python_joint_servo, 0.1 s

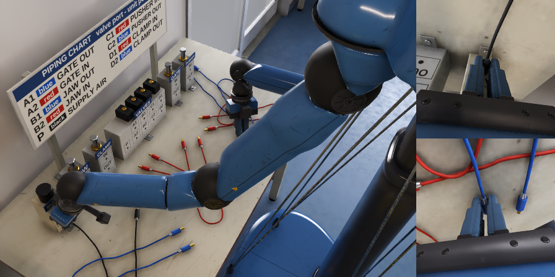R joints -6 -5 94 13 -99 -129, 352 -136 16, -20 20 -96, -70 -71 0, 12. L joints 24 23 63 9 -68 -26, 601 419 50, 34 0 -94, 0 100 0, 12. Torso joints 715. Base. Camera 41 733 1030, 29 -59 -76, -87 -49 4
right.servo_j([-0.107, -0.095, 1.643, 0.230, -1.730, -2.244])
right.gripper.move(0.012)
left.servo_j([0.427, 0.402, 1.097, 0.150, -1.189, -0.459])
left.gripper.move(0.012)
torso.move(0.715)
base.move(0.000, 0.000, 0.000)

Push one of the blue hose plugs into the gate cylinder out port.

right.servo_j([-0.104, -0.101, 1.709, 0.233, -1.787, -2.224])
right.gripper.move(0.007)
left.servo_j([0.428, 0.403, 1.094, 0.151, -1.188, -0.459])
left.gripper.move(0.034)
